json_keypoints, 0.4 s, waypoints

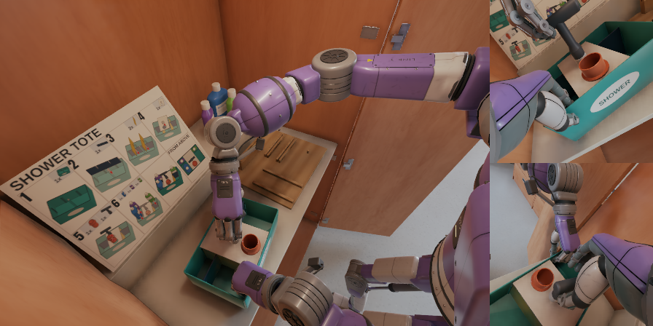R 441 145 194, 0 0 -100, -51 86 0, 50, tips 15 14 124, 21 79 125, 4 79 125, -13 80 122. L 358 224 77, 8 0 -100, -100 1 -8, 0, tips 15 -42 124, 21 -54 125, 4 -52 125, -13 -50 121. Base. Camera 257 346 697, 39 -55 -74, -86 -51 -7
{"right": {"points": [440.8, 144.9, 314.1, 458.5, 114.9, 194.0, 422.6, 175.4, 194.1], "thumb": [14.8, 14.1, 124.2], "index": [20.9, 79.2, 125.3], "middle": [4.2, 79.5, 125.2], "ring": [-12.5, 80.4, 122.0]}, "left": {"points": [348.9, 224.4, 197.1, 348.2, 224.2, 76.7, 368.1, 224.0, 78.3], "thumb": [15.3, -41.6, 123.8], "index": [20.5, -53.7, 125.1], "middle": [4.4, -51.9, 125.0], "ring": [-13.0, -49.9, 121.2]}, "base": [0.0, 0.0, 0.000]}

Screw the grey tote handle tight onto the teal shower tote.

{"right": {"points": [439.1, 149.1, 314.2, 446.5, 115.7, 193.9, 431.0, 184.4, 194.4], "thumb": [15.4, 13.9, 124.5], "index": [20.9, 79.4, 125.3], "middle": [4.2, 79.6, 125.2], "ring": [-13.0, 79.3, 121.0]}, "left": {"points": [349.1, 224.8, 193.4, 347.5, 224.6, 73.0, 367.5, 224.4, 74.4], "thumb": [18.5, -78.6, 101.9], "index": [19.4, -31.8, 114.2], "middle": [5.0, -41.1, 119.9], "ring": [-11.6, -42.9, 117.0]}, "base": [0.0, 0.1, 0.000]}
